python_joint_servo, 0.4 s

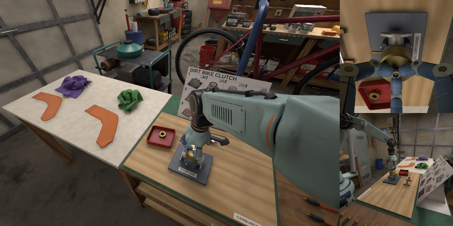R joints -48 20 94 -9 59 -111, 334 372 126, 1 2 -100, -96 29 0, 11, tips 0 -14 133, 11 6 133, -11 7 133. Torso joints 205. Base. Camera 41 261 615, 57 45 -69, 62 -78 0
arm.servo_j([-0.835, 0.350, 1.635, -0.151, 1.023, -1.942])
arm.gripper.move(0.011)
arm.move_thumb(0.000, -0.014, 0.133)
arm.move_index(0.011, 0.006, 0.133)
arm.move_middle(-0.011, 0.007, 0.133)
torso.move(0.205)
base.move(0.000, 0.000, 0.000)

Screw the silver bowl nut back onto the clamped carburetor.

arm.servo_j([-0.837, 0.353, 1.632, -0.154, 1.026, -1.066])
arm.gripper.move(0.000)
arm.move_thumb(0.000, -0.008, 0.129)
arm.move_index(0.005, 0.003, 0.128)
arm.move_middle(-0.004, 0.002, 0.128)
